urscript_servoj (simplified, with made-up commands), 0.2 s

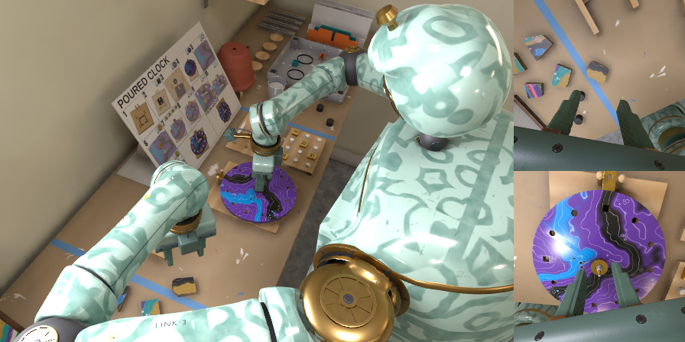R joints 73 38 -87 119 101 -107 84, 377 -133 81, 0 0 -100, 50 -86 0, 33. L joints 93 47 -97 129 113 -102 80, 364 172 157, 1 0 -100, -56 -83 -1, 50. Torso joints 337. Base. Camera 79 463 867, 31 -59 -75, -84 -54 9
right: servoj([1.2667, 0.6686, -1.5255, 2.0757, 1.7709, -1.8691, 1.4730])
right: rq_move(177)
left: servoj([1.6286, 0.8269, -1.6896, 2.2564, 1.9703, -1.7721, 1.3986])
left: rq_move(139)
set_torso([0.337])
set_base([0.000, 0.000, 0.0000])

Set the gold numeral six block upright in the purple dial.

right: servoj([1.3079, 0.7500, -1.5069, 2.1159, 1.8298, -1.8762, 1.4671])
right: rq_move(181)
left: servoj([1.6298, 0.8241, -1.6902, 2.2567, 1.9712, -1.7730, 1.4021])
